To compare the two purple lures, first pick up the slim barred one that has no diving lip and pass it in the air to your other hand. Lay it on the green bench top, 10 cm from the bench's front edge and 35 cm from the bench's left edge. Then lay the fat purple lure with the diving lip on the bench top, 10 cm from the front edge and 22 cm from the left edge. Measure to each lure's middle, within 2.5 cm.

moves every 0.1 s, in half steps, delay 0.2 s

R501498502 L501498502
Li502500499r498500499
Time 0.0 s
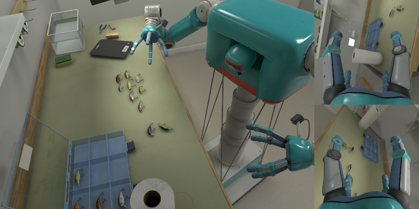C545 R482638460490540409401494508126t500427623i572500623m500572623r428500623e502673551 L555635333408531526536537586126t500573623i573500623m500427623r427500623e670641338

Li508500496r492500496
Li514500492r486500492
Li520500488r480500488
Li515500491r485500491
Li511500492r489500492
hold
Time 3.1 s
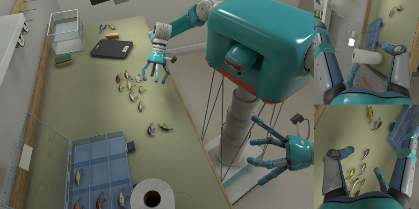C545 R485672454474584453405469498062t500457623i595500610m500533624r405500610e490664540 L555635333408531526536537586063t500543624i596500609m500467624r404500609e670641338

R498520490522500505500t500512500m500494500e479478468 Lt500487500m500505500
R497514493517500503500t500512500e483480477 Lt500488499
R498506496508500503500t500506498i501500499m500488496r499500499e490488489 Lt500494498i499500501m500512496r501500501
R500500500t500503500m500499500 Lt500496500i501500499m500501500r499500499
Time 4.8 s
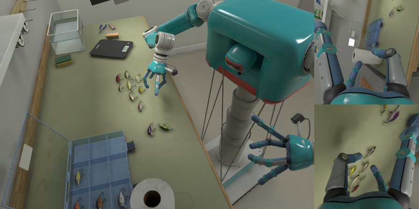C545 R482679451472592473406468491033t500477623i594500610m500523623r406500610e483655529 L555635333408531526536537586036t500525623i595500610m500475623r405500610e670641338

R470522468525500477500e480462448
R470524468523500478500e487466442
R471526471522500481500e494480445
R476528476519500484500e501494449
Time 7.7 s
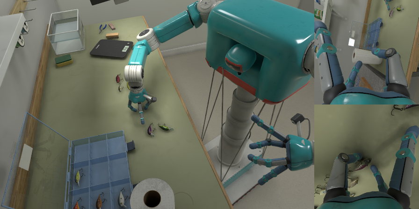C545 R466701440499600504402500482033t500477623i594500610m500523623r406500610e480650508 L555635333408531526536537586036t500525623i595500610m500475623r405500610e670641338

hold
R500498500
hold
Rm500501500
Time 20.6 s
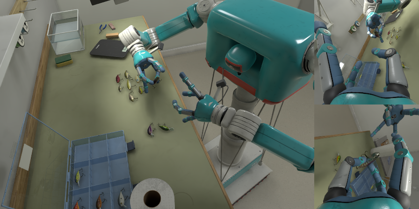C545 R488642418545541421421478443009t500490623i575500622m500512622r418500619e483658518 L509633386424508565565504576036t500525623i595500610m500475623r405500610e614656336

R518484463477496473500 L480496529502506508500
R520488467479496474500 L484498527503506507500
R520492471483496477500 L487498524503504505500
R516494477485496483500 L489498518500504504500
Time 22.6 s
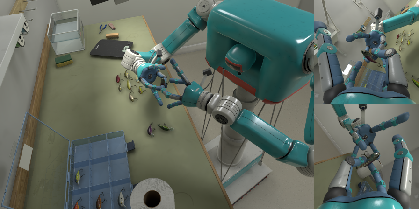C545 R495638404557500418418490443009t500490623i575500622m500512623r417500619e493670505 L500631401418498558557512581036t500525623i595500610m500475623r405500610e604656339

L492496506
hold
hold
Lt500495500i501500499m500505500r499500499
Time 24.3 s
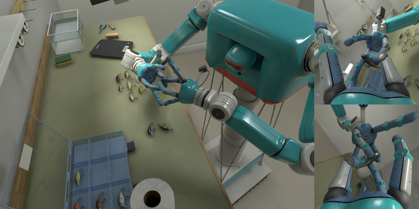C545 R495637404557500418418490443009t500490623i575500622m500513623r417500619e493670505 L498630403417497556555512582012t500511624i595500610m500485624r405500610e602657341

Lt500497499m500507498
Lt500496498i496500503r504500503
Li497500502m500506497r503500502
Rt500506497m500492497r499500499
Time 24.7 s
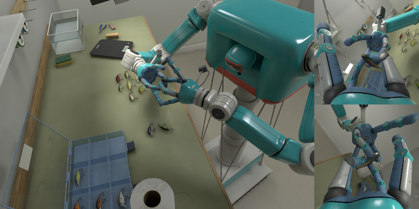C545 R495637404557500418418490443009t500490623i575500622m500512623r417500619e493670505 L498630403417497556555512582012t500512623i592500613m500486624r408500613e602657341

Rt500501500m500499500r499500500 Li498500501r502500501
Rt500498500m500501500
Rt500497500m500503500r499500499
Rt500497499m500504499
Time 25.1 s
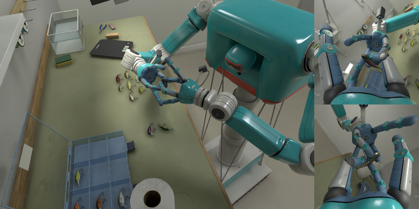C545 R495637404557500418418490443011t500489623i575500622m500513623r418500619e493670505 L498630403417497556555512582012t500511623i588500615m500486623r412500615e602657341

Rt500491500i506500497m500508500r496500497
Rt500490500i513500493m500506500r491500494
Rt500493500i513500493r489500492
Rt500498500i514500491m500502500r491500493
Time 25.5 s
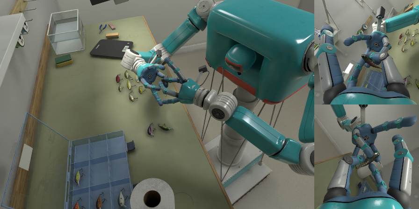C545 R495637404557500418418490443023t500483623i578500620m500518623r416500618e493670505 L498630403417497556555512582011t500511623i587500615m500486623r413500615e602657341

Ri510500493
R495498513t500492500i507500494m500509500r497500497 L510498498503498497500
R482498533t500484500i504500497m500517500r497500497 L526500486505494491500
R468496550t500477500m500524500 L537508476509488485500
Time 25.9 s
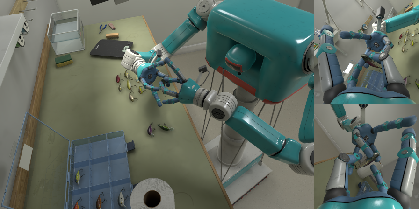C545 R495637404557500418418490443030t500478623i593500611m500521623r408500612e493670506 L498630403417497556555511583011t500511623i587500615m500486623r413500615e603657341

R462496560t500474500m500528500r498500498 L544516471513484481500
R457498564t500473500m500529500 L543524469514480478500
R456498567t500472500m500529500r498500498 L539532469515478475500
R456498567t500482500m500521499 L533536471517478475500
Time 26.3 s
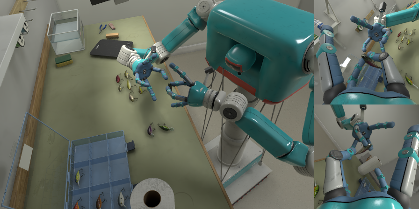C545 R488638415557500418418490444082t500452624i596500609m500547624r409500613e491670514 L506634397412504547547498588011t500511623i587500615m500486623r413500615e612665343

R456498567m500512499 L528538474518480476500
R456496567t500495499i500500499 L524540476516480477500
R455498565t500497499 L520542477515480475500
R455498565t500499500i501500499 L517540479517478475500
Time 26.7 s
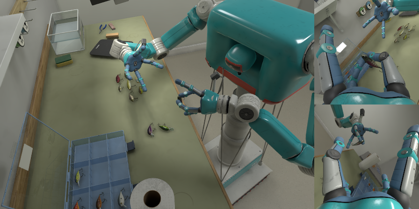C545 R477637430557500418418490444126t500429624i596500609m500572623r410500614e490669523 L513643390407516534530479593011t500511623i587500615m500486623r413500615e619673347

R457498564i503500497 L514542483517478475500
R463498559501500502500i503500497e491484533 L510542484515478475500
R470496549i503500497e493484528 L509540482515480475500
R479496532i502500498e496490515 L508538483517480475500
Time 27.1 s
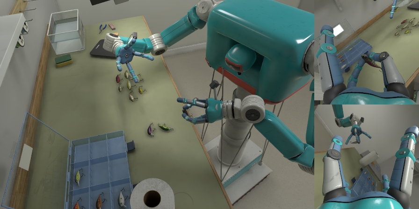C545 R468637444557500418418490444126t500427623i594500610m500573623r410500614e489666530 L516653385407530521509463593011t500511623i587500615m500486623r413500615e621678351

R491498513 L507540486516478473500
L503540488517478475500
Ri502500498 L501538488517480475500
L501538488515480475500
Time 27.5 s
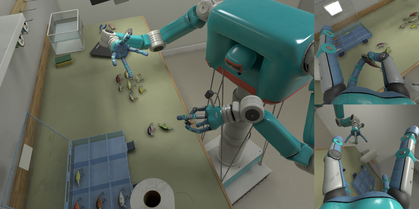C545 R464637450557501418418489444126t500428624i594500611m500573623r410500614e488664532 L518663381412546511486452587011t500511623i587500615m500486623r413500615e619680354

L499536489515478475500
Ri502500498 L498536490517478475500
L496534491517480475500
Ri502500498 L496534491515480475500
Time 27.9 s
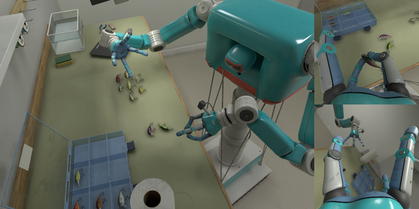C545 R464637450557501418418489444126t500428624i593500611m500573623r410500614e488664532 L518672378421561505463447576011t500511623i587500615m500486623r413500615e615682357

Ri502500498 L496534491515478475500
L494532492517478475500
Ri502500498 L493530494517480475500
Ri502500498 L493530494517480475500e472486497
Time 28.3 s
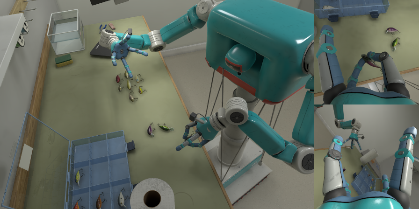C545 R464637450557501418418489444126t500428624i592500612m500573623r410500614e488665532 L517681376434575501442447562011t500511623i587500615m500486623r413500615e609681359

Ri502500498 L492530493517478475500e473478488
L490528493515478475500e473474484
L491526495515480475500e471472485
Ri504500497 L491524495515480475500e474472486
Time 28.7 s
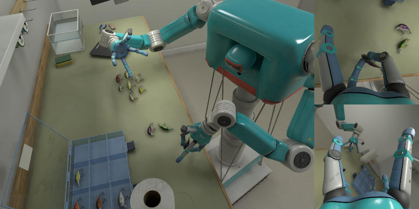C545 R464637450557501418418489444126t500428624i590500614m500573623r410500614e488665532 L515688375449586502423454544011t500511623i587500615m500486623r413500615e602677358

L492522497514482478500e475478494
L492516497512486483500
Ri503500497 L493510499509490487500
Ri503500497 L496506500506492493500
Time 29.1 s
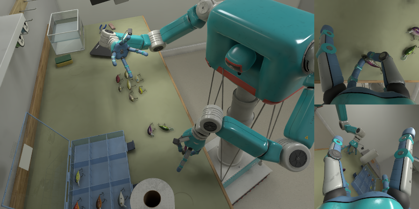C545 R464637450557501418418489444126t500428624i592500612m500573623r410500614e488664532 L513694374465593506411464527011t500511623i587500615m500486623r413500615e597673356

Ri503500497 L500500500501496497500
Ri502500498
hold
hold
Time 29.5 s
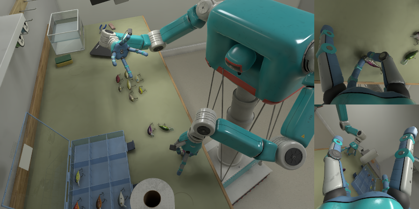C545 R464637450557501418418490444126t500428624i593500612m500573623r410500614e488664532 L513696373469595508408468522011t500511623i587500615m500486623r413500615e595672357

Ri502500498
Ri502500498 L501498502501502502500
Ri502500498 L500500500
L500504500
L501508502
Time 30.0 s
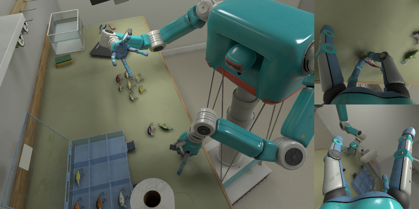C545 R464637450557501418418490444126t500428624i590500614m500573623r410500614e488664532 L512696373468595508408467523011t500511623i587500615m500486623r413500615e596672357

Ri504500497 L501510502
L503508501
L503508501
Ri503500497 L501508502
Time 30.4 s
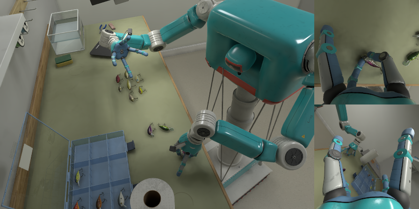C545 R464637450557501418418490444126t500428624i592500613m500573623r410500614e488664532 L512698373468595508408467523011t500511623i587500615m500486623r413500615e596673357

Ri503500497 L501496502t500495497i499500501r501500501
Ri503500497 Lt500493497i498500501m500504499r502500502
Ri502500498 L500496500i497500502m500505499r503500502
L502498499t500494497m500506498
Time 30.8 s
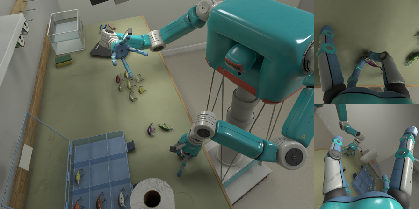C545 R464637450557501418418490444126t500428624i593500612m500573623r410500614e488664532 L512699374468595508408467523011t500511623i587500616m500487623r413500616e596673357

Li498500501r501500500
Ri502500498 Lr501500501
Ri502500498 Lt500495498
Ri502500498 Lt500498499m500503499r501500500
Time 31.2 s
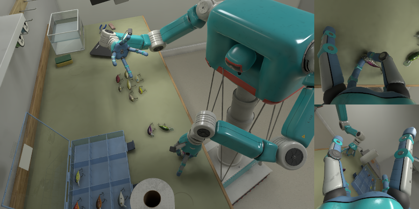C545 R464637450557501418418490444126t500428624i591500613m500573623r410500614e488664532 L512699374468595508408467523011t500511623i584500617m500487623r415500617e596673357

Lt500501500i501500500m500499500
Lt500501500m500498500r500500499
Ri504500497 Lt500502499m500496500
Lt500503499m500495500r499500500
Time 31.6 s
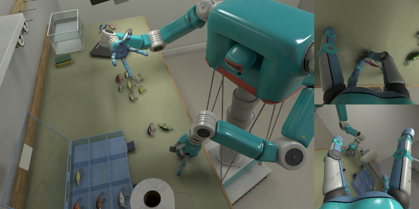C545 R464637450557501418418490444126t500428624i590500614m500573623r410500614e488664532 L512699373468595508408467523013t500513624i585500617m500487623r417500618e596673357

Lt500510499i504500497m500489500r496500498
Ri503500497 Lt500509500i508500494m500488500r493500496
Ri503500497 Li509500493m500488501r491500494
Ri503500497 Li508500494m500489502r492500494
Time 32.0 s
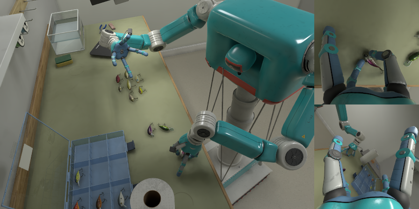C545 R464637450557501418418490444126t500428624i593500611m500573623r410500614e488664532 L512699373468595508408467523026t500521623i587500615m500481622r413500616e596673357

Ri502500498 Lt500503500m500488502r494500495
L505486502t500504500i503500497m500486502
L508466503499498503500i501500499m500486502
Ri502500498 L500448513498496505500m500494501r498500498e491480486
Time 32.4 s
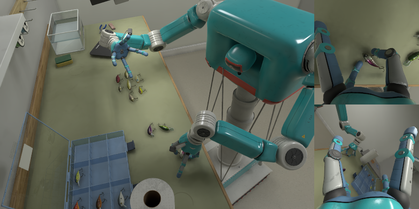C545 R464637450557501418418490444126t500428624i592500612m500573623r410500614e488664532 L513698374469595508408468523039t500525623i595500609m500473622r406500610e596673357

Ri502500498 L489438529497494508500m500504500e476470487
Ri502500498 L468442550498492510500m500507500r498500498e461470501
L449452566499490512500e446466512
L436468571497488512500m500504500e439472530
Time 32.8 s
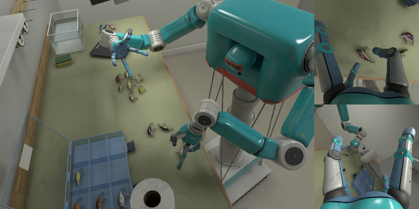C545 R464637450557501418418490444126t500428624i590500614m500573623r410500614e488665532 L509686379463593505409463519044t500527623i596500609m500469623r406500610e591667355

Ri504500497 L431486574499486512500
L426500574501484506500
L425512568503484501500
Ri503500497 L432524558505484496500e444472559
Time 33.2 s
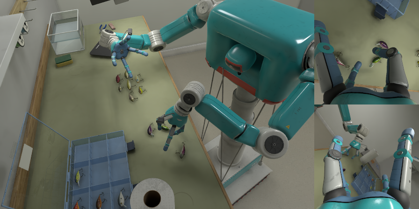C545 R464637450557501418418489444126t500428624i592500613m500573623r410500613e488664532 L494683395456590499411456510040t500527623i596500609m500473623r406500610e577662365

Ri503500497 L443532544508484488500e449464552
Ri503500497 L461530525509488485500e460468543
Ri502500498 L477526513508492488500
L491516504503494492500
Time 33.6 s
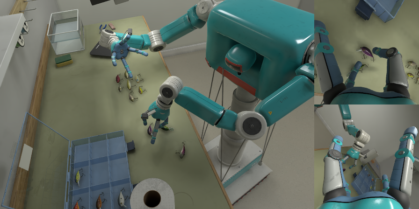C545 R464637450557501418418490444126t500428624i593500612m500573623r409500613e488664532 L481689405464593499407464498040t500527623i596500609m500473623r406500610e566655377

L498502501501498497500
Ri502500498
Ri502500498
Ri502500498
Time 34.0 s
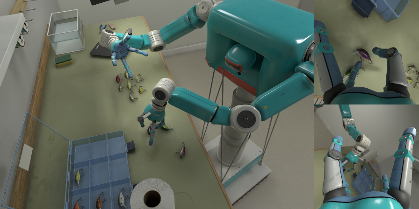C545 R464637450557501418418490444126t500428624i591500613m500573623r409500613e488664532 L480692405467594500406467495040t500527623i596500609m500473623r406500610e564654380

L503498501e498492492
Le496480482
Ri504500497 Le494472478
Le494468478
